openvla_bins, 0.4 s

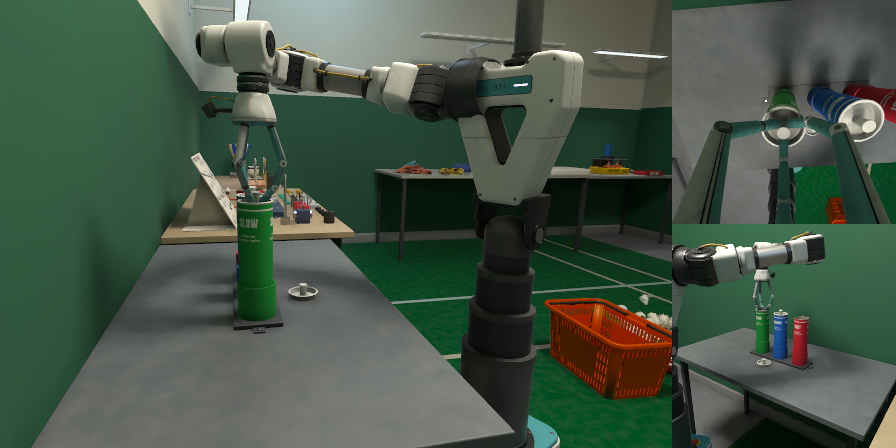R -161 -48 854, -2 98 19, 35 -18 92, 10, tips 0 -12 198, 9 5 198, -11 6 198. Base. Camera 374, 2 -98 -20

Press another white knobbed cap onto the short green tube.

129 130 128 128 128 128 0 128 124 129 134 132 131 122 132 131 128 128 128
